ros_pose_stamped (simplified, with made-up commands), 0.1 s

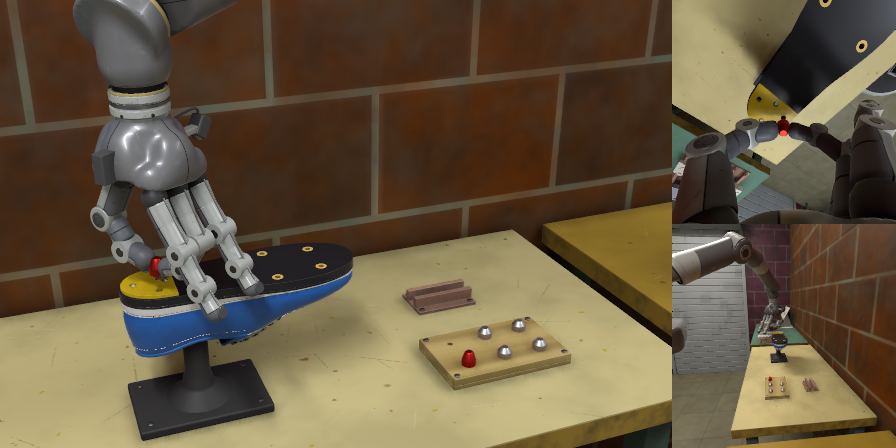R 657 364 196, 0 0 -100, -96 -29 0, 10, tips 0 -19 157, 30 104 173, 0 15 160, -30 104 173. Base. Camera -113 767 626, 70 -59 -41, -65 -76 -1
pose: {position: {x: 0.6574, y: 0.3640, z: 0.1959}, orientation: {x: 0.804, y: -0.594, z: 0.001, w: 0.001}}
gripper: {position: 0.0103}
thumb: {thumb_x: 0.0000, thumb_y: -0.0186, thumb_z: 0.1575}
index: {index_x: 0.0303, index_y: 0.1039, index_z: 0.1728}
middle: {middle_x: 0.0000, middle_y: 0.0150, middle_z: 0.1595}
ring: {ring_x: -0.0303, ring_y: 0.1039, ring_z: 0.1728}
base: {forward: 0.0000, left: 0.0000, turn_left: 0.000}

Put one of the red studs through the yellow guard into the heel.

pose: {position: {x: 0.6575, y: 0.3642, z: 0.1907}, orientation: {x: 0.804, y: -0.594, z: 0.001, w: 0.001}}
gripper: {position: 0.0000}
thumb: {thumb_x: 0.0000, thumb_y: -0.0131, thumb_z: 0.1545}
index: {index_x: 0.0303, index_y: 0.1089, index_z: 0.1694}
middle: {middle_x: 0.0000, middle_y: 0.0050, middle_z: 0.1545}
ring: {ring_x: -0.0303, ring_y: 0.1089, ring_z: 0.1694}
base: {forward: 0.0001, left: 0.0000, turn_left: 0.000}
